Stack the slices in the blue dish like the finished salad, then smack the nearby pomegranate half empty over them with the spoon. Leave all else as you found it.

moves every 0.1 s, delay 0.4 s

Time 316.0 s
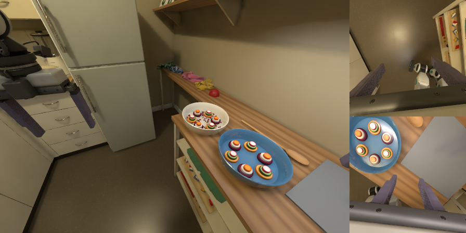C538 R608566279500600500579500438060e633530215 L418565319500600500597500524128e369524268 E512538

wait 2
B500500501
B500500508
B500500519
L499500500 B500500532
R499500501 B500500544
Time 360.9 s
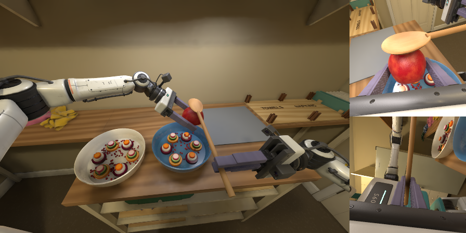C538 R522562287401498487497599511012e623570230 L521589346579560488485499401090e406536310 E515538

R501445490517501500500 L501560494
R495553500481500496500 L498450495
R500569500476500498500 L500427495
R507465489511499503500e506487494 L502534493e502511501
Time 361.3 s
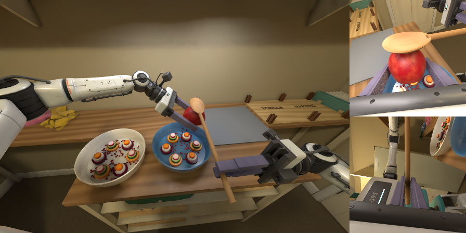C538 R523565285401499487498600508012e624570228 L521586344579560488485500401090e405536310 E515538

R507418488528500502500e512471493 L501594495e506545503
R498487496511500499500e503494497 L498547497
R494549503492500499500e494516502 L499488499
R497540502 L500481499
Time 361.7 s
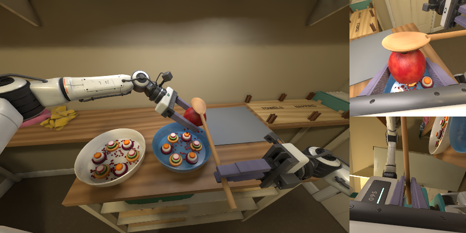C538 R523568283401499487498600504014e624569226 L522582342580559489486500401090e404534310 E515538

R499513501
R499502501500500499500
hold
hold
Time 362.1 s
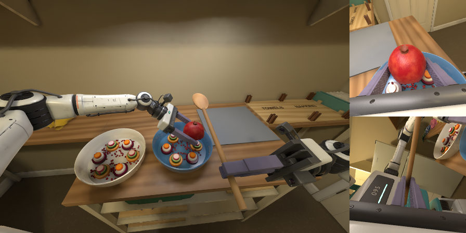C538 R524565282401500487498599515011e626566224 L522597341580558488486500401090e405543310 E515538

hold
hold
R496457494509500501500 L500518500
R493433490512499502500 L500524499499500500500
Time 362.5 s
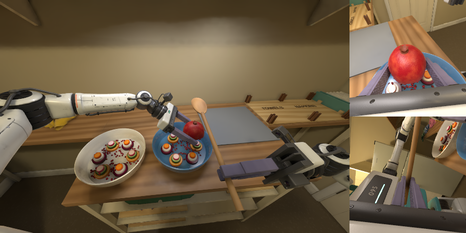C538 R524566282401500487498599515011e626567224 L522597340580558488486499401090e406542309 E515538

R498509498489499498500 L500460498
R507595509465500496500 L500392498
R507542499486500500500e499508494 L500455495e495474498
R499428485524501502500 L501572493e503532502
